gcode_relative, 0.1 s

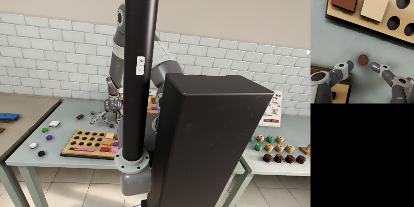R 549 202 48, 0 5 -100, -1 100 5, 38, tips 0 -32 176, 30 124 157, 0 29 178, -30 116 165. Base. Camera -347 206 689, 84 -27 -48, -24 -96 11

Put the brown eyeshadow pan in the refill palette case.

G91 G1 X-0.6 Y1.2 Z-2.1 A0.0 B0.0 C0.0 S38.9
